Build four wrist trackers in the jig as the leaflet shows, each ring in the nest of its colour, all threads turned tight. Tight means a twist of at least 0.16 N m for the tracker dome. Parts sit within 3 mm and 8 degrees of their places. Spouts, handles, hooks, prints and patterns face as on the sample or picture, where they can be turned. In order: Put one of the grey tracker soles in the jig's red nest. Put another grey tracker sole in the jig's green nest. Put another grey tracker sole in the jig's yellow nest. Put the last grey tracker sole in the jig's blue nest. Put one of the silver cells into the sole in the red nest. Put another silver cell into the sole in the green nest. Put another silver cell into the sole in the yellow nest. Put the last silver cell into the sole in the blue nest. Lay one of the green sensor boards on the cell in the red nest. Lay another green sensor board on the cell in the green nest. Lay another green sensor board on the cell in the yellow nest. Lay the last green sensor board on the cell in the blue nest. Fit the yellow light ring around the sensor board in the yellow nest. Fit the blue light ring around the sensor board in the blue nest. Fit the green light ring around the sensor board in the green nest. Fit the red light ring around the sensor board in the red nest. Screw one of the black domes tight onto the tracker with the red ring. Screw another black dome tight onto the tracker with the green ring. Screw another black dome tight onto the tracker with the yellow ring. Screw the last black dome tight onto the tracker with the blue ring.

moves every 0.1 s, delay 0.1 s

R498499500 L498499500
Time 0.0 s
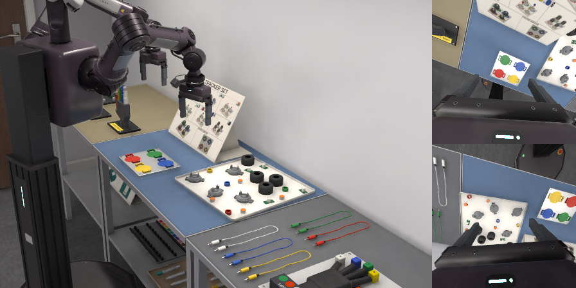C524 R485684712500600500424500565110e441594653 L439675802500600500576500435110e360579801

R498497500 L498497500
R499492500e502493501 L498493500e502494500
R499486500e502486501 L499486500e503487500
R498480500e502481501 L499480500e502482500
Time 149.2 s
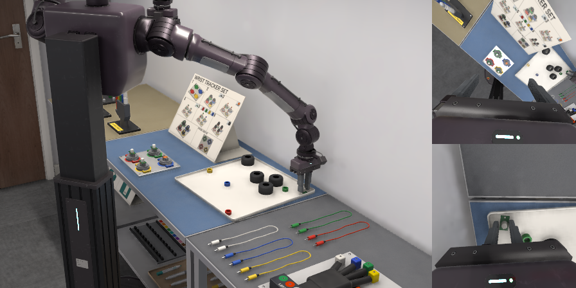C524 R584753714500600500419500441022e531633691 L450633795500600500594500466110e376541762

R499498499500500500478
hold
hold
hold
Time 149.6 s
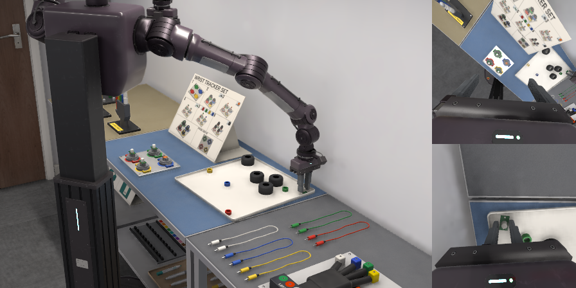C524 R584753714500600500419500441022e531633691 L450632794500600500594500466110e376541762

hold
hold
hold
hold
R498487499
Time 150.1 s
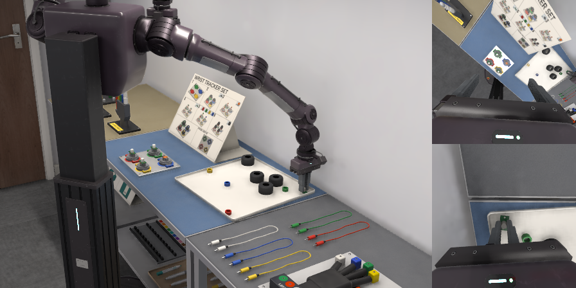C524 R584753714500600500419500441012e531633691 L450633794500600500594500466110e376541762

R496474500
R487466504
R474465509
R462474515500499500500
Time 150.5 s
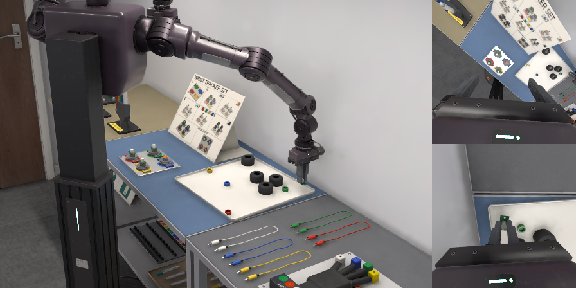C524 R581742716500600500419500441012e533625684 L451633794500600500594500466110e376541762

R453486520
R449495522
R450498522500499501500
R450500522500498500500
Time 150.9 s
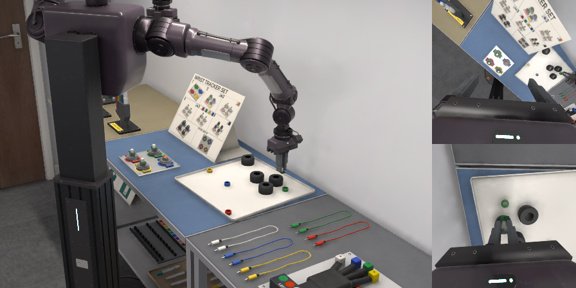C524 R561737724500600500420500440012e533616677 L450632794500600500594500467110e376541762

R449500521
R449499521500499500500
R449499521500499501500
R450499522500499501500
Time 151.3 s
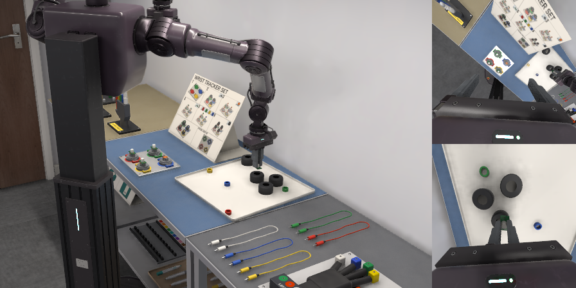C524 R539737734500600500421500439012e533617677 L450633794500600500594500466110e376541762

R450499521e500514517
R450499521500499500500e500514519
R450499522500498500500
R449499521
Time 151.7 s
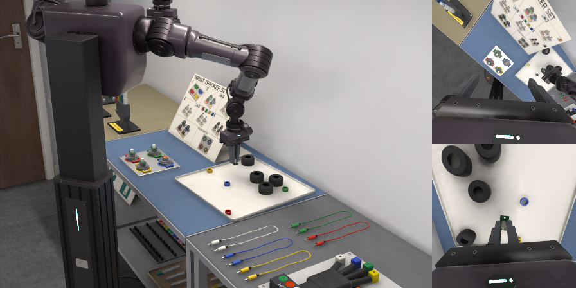C524 R515737745500600500422500437012e533625686 L450633795500600500594500466110e376541762

R449499521500499500500
R450499521500499500500
R450499522500499500500
R450499522500499500500
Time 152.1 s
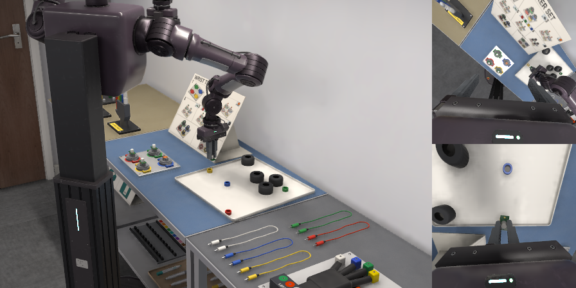C524 R493737755499600500423499436012e530635698 L450632794500600500594500466110e376541762

R450499522500499500500
R451499521500499499500e480521539
R450500521500498499500e477519540
R450500521e474518538
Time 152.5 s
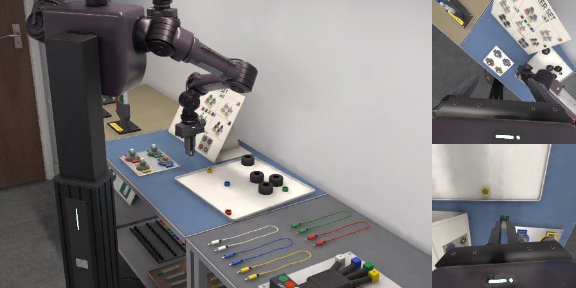C524 R471737764500600500425500434012e521645715 L450632795500600500594500466110e376541762

R451500520e473513539
R458502518500499500500e476506537
R467504514e478504528
R479506508e485504515
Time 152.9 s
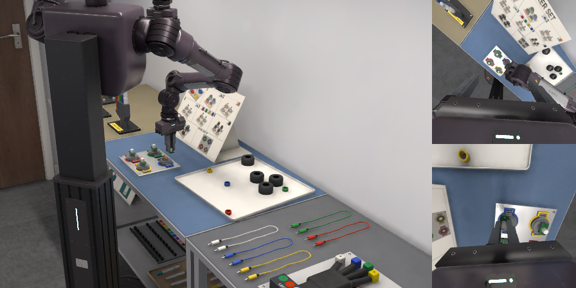C524 R455738772500600499425500433012e512649727 L450633795500600500594500466110e376541762

R490507503
R496504500
R498501499
hold
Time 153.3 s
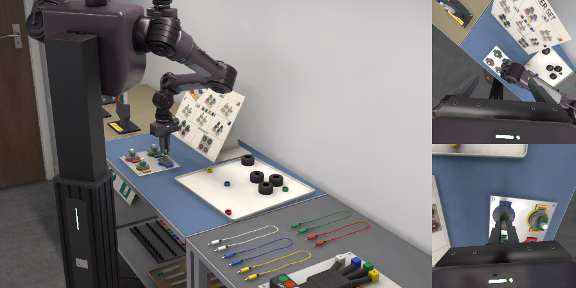C524 R451740773500600499425500433012e507650731 L450633794500600500594500466110e377541762

hold
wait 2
R500499500
hold
hold
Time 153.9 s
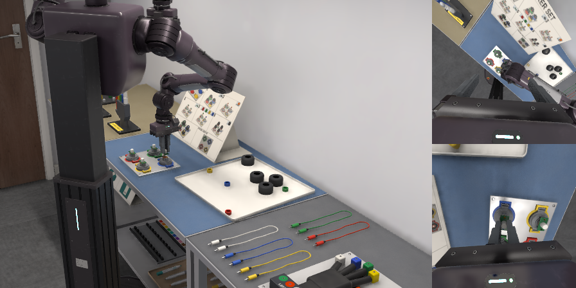C524 R451740773500600499426500433012e507650731 L450633794500600500594500466110e377541762

R499500499
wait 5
R499504500501499500500
R499508500
R499509499500499500500
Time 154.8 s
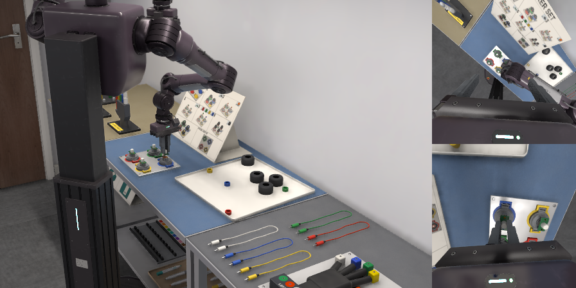C524 R451742773500600500426500433012e507651731 L450633794500600500594500466110e377541762

R498506499
R499503499
hold
hold
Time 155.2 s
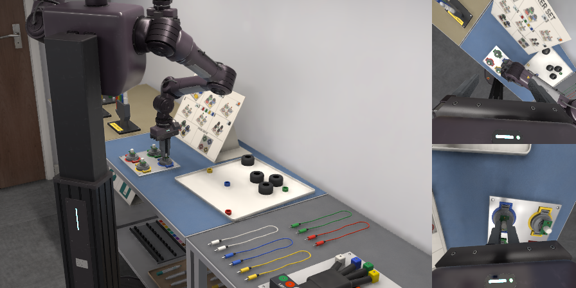C524 R451744773500600500427500432012e507651731 L450632794500600500594500466110e377541762

R499499500500500500510
hold
hold
hold
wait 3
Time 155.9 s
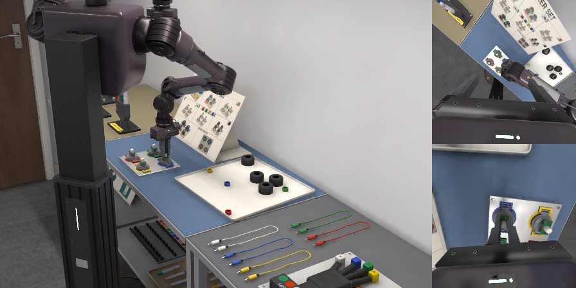C524 R451744774500600500427500432021e507651731 L450633794500600500594500466110e377541762

hold
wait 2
R499492499
R502485498500500499511
R515483493500501499500
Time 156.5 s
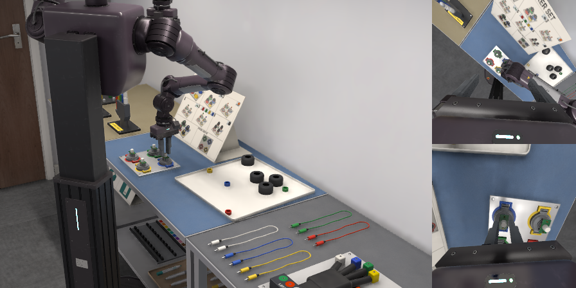C524 R451741773500600500427500432022e508650731 L450633794500600500594500466110e377541762

R529485487500502500500
R540490483500503500500
R545496481500503500500
R547499481500503500500
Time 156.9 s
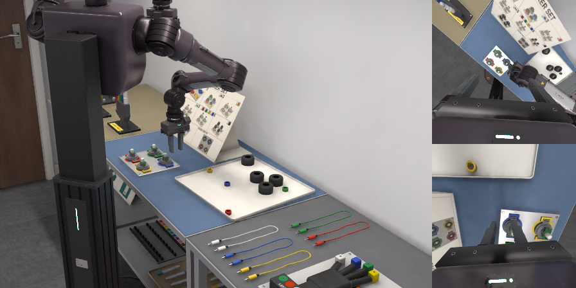C524 R465737768500600500424500435033e516646723 L450633794500600500594500466110e376541762

R546500481500503500500
R545500481500503500500
R543501482500503500500
R536503485e512484478
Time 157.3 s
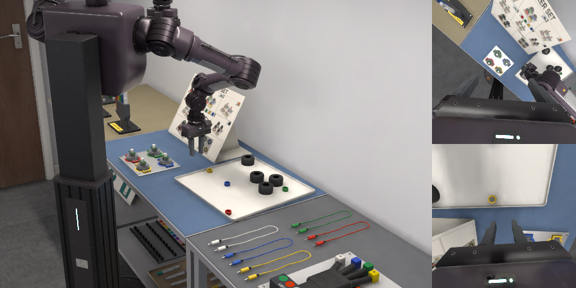C524 R486737760500600500421500438033e526639707 L450633794500600500594500466110e376541762

R528506488500502500500e507488486
R516507493
R506508496
R501505499
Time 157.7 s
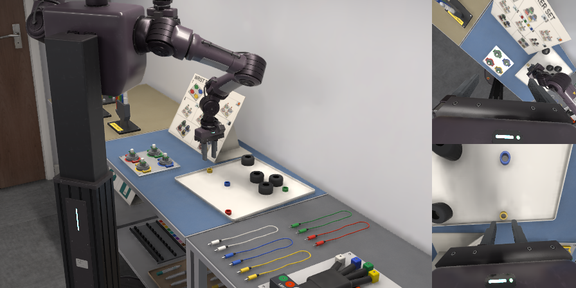C524 R496740756499600500420500440033e530634700 L450632794500600500594500466110e376541762

hold
hold
hold
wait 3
R499506499
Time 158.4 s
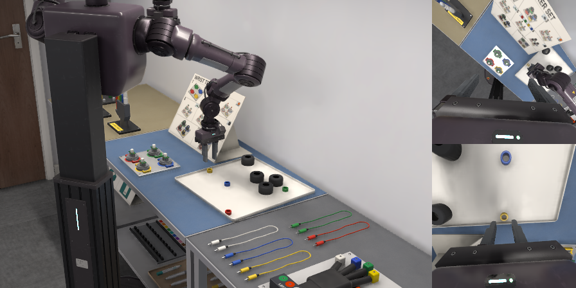C524 R496741756500600500420500440033e530634700 L450632794500600500594500466110e376541762

R498514499
R498521499
R499523500
R499518499
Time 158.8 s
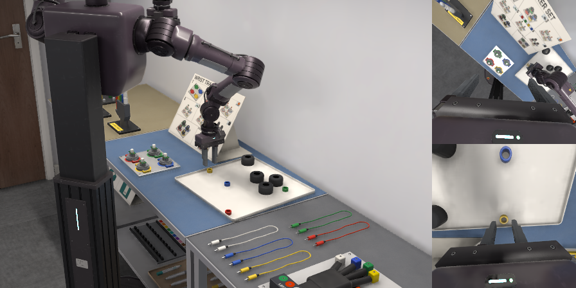C524 R496747756500600500420500440033e529637701 L450632794500600500594500466110e376541762

R498510499
R499504500
hold
hold
